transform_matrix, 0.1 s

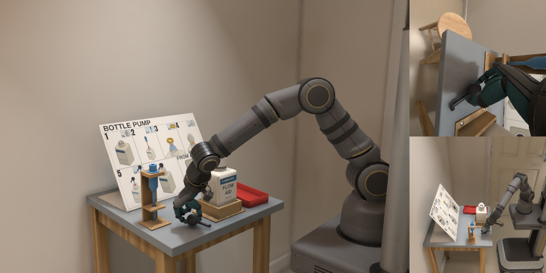R 440 282 826, 0 -47 -88, 79 55 -29, 17, tips 13 20 104, 13 61 105, 6 37 53. Base. Camera -284 938 1263, 70 -69 -20, -70 -71 0
matrix: -0.618 0.786 0.003 0.440 0.694 0.547 -0.467 0.282 -0.369 -0.287 -0.884 0.826; gripper: 0.017; thumb: 0.013 0.020 0.104; index: 0.013 0.061 0.105; middle: 0.006 0.037 0.053
base: 0.000 0.000 0.000

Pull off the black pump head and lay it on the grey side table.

matrix: -0.618 0.787 0.002 0.439 0.695 0.547 -0.467 0.282 -0.369 -0.287 -0.884 0.827; gripper: 0.018; thumb: 0.014 0.019 0.104; middle: 0.005 0.037 0.053
